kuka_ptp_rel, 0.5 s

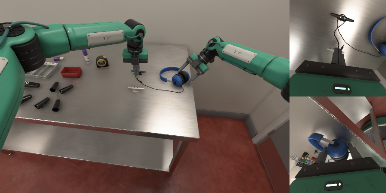R joints 83 33 -95 55 -54 72 -119, 748 -209 889, -7 58 -81, -74 -57 -34, 69. L joints 97 14 -105 68 -79 80 -129, 705 50 946, 0 -1 -100, -2 -100 1, 0. Torso joints 612. Camera 136 0 1401, 67 1 -75, 1 -100 0

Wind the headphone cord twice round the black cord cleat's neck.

R: PTP_REL {A1 -0.06, A2 -0.04, A3 0.00, A4 -0.08, A5 0.00, A6 -0.01, A7 -0.06}
R: GRIP(59.5)
L: PTP_REL {A1 -0.95, A2 7.96, A3 0.59, A4 1.68, A5 -2.19, A6 0.48, A7 -29.45}
L: GRIP(0.0)
